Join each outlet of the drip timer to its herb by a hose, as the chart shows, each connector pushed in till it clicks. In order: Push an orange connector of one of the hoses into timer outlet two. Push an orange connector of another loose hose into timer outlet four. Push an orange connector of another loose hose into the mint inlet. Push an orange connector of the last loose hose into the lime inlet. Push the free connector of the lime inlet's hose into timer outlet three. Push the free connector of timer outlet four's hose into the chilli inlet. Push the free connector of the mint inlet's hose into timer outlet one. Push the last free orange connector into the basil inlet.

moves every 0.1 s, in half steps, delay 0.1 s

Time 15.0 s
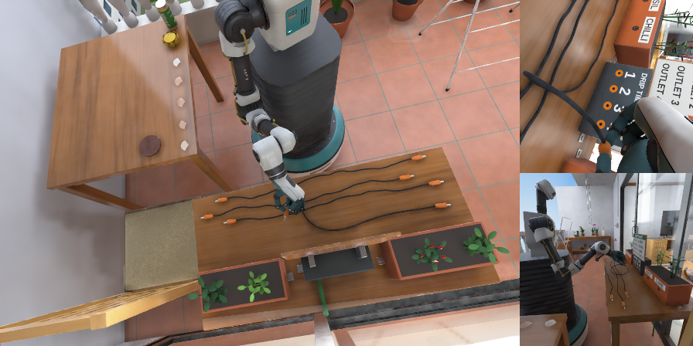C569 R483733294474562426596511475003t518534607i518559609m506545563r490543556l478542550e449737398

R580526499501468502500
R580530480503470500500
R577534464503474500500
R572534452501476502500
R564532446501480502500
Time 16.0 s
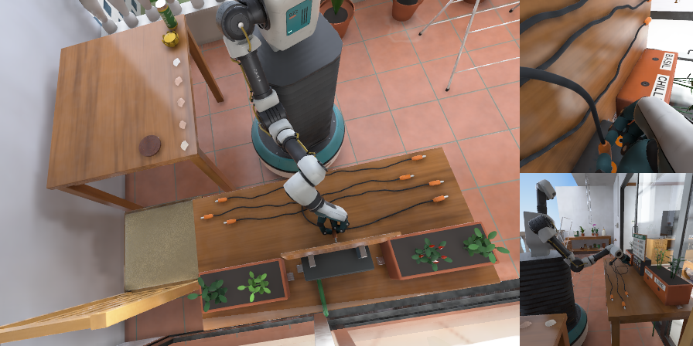C569 R518748277503564423598514516003t518534607i518559609m506545563r490543556l478542550e471727382

hold
hold
hold
hold
hold
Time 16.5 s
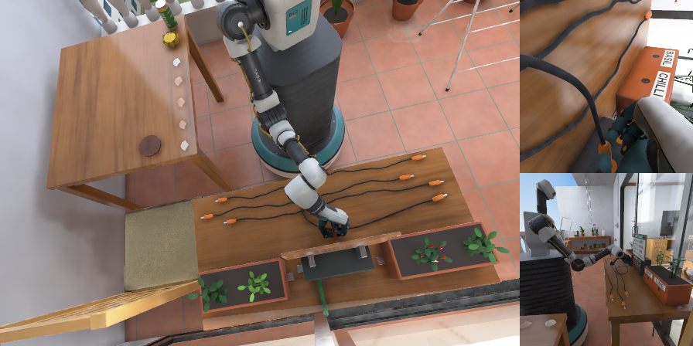C569 R518748276503564423598514516003t518534607i518559609m506545563r490543556l478542550e471727381

hold
R502492499500496500500
R500488494500494500500
R500490494
R500496494500498500500
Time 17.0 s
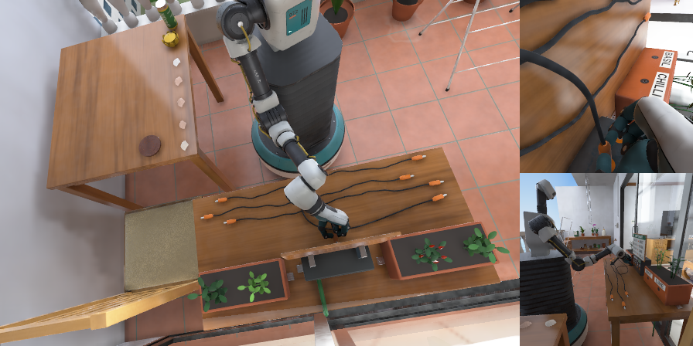C569 R518747275505564423597514518003t518534607i518559609m506545563r490543556l478542550e470726379

R503496495
R504496492
R504496492
R501496492
R500496494500500500500
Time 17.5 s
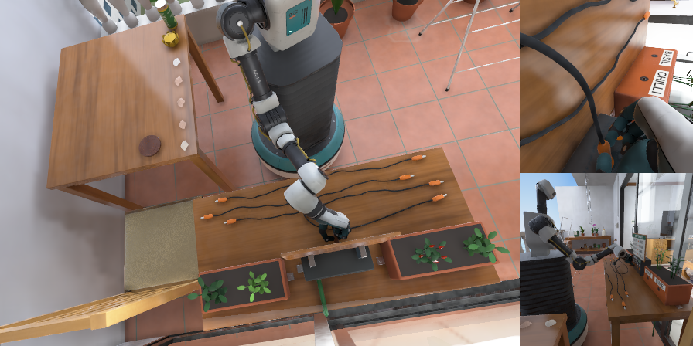C569 R519747273506564423597514519003t518534607i518559609m506545563r490543556l478542550e471724377

hold
hold
R500496487
R500494479
R499494477
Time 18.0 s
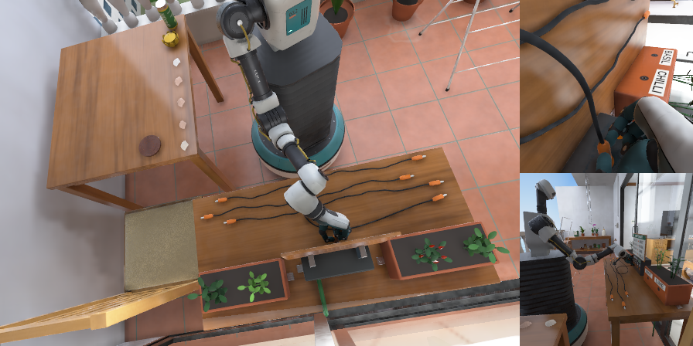C569 R519747272506564424597513519003t518534607i518559609m506545563r490543556l478542550e471724376

R499494474
R498496473
R498496473
R498496476
R498498478t501524484
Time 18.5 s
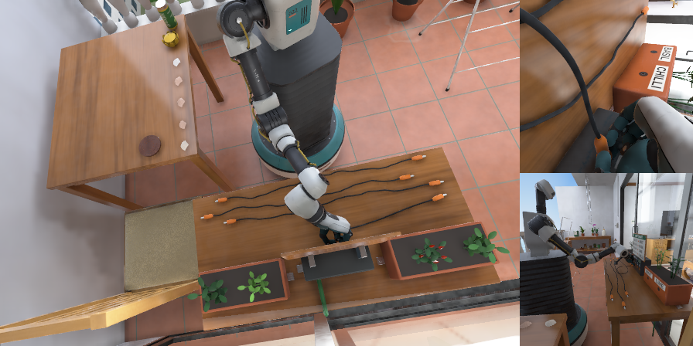C569 R519746269507565424597513520002t520535605i518559608m506545563r490543556l478542550e472721373

hold
hold
hold
R497502500t501519490i505478486
R497502513t500507497i501492496
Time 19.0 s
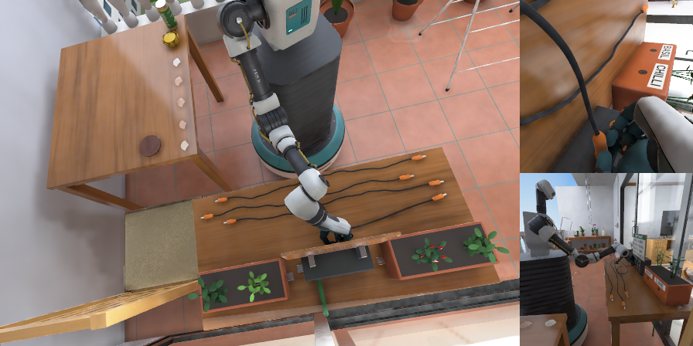C569 R520746268507565424597513520002t520536604i518559608m506545563r490543556l478542550e472720372

R497504513t500499500i500501500
R497504513t501496500i500503499
R495506525500502500500t502494500i500505499
R494502531497504500500
R496500524498504501500t500498500m500500501
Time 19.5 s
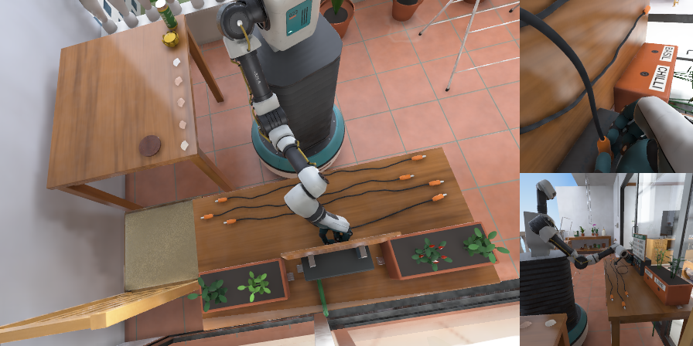C569 R519747271506564423597513519006t520533605i518562608m506545563r490543556l478542550e471723376

Rt499500501m500499505r500499502l500499501
Rt498500501m500498507r500498506l501498505
Rt498499501m500498508r500498505l501497505
Rm500500506r500498504l501499506
R501496504t499499500r500498504
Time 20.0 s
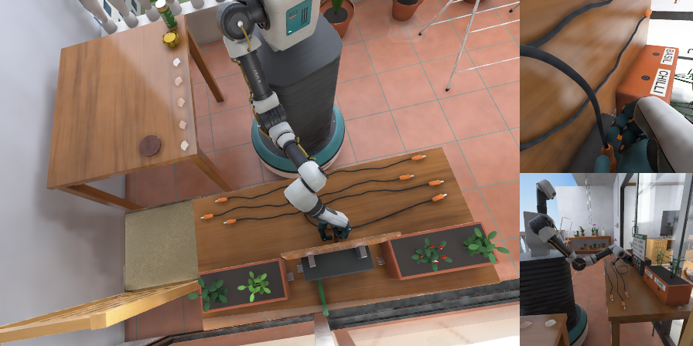C569 R518748273504564423598514517009t519530606i518564608m506543570r490541560l479540554e471725379

R502496506499502498500t499505500i500495500m500501502r500500505l500500504
Rt499505500
Ri500495499m500500501r500501502
Ri501494499
Rt500499500i500497500
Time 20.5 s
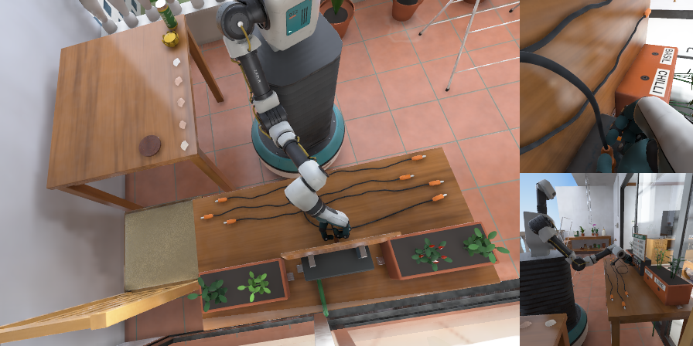C569 R518747274504563423598513516003t517534606i518560608m506544574r490540566l478539560e471726379

Rt501507496i502490495m500500499r500500499l501500499
Rt503518488i504483487m500500497r500500497l501500497
Rt504526481i506477480
Ri506477481m500500497r500500497
R499496498t504528480i506474480m500500497r500500497l501500497
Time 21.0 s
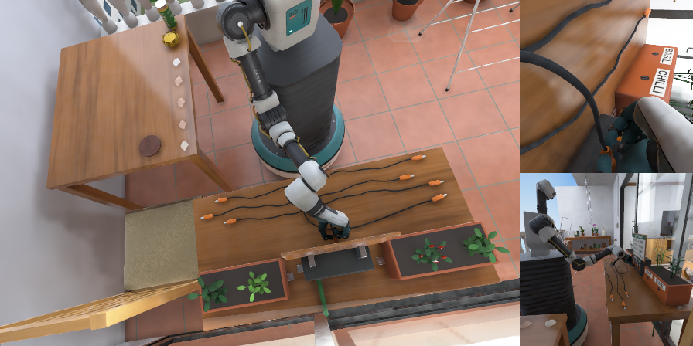C569 R518747274504563423598513516003t518533606i518559608m506544571r490540563l479539557e471726379

R499496493m500500497
R500494487m500500497r500500497
R499494483m500500497r500501497l500500498
R499496477498500501500
R499496474i505475483m500500497r500501497l500501498
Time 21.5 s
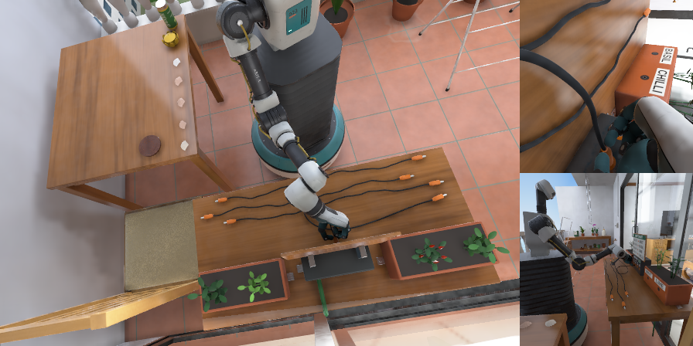C569 R518747273504564423598513516003t521533607i519558607m506544567r490540560l479539554e471725378

R498494476
R498494476
Ri505476486m500501498r500501499l500501499
hold
hold
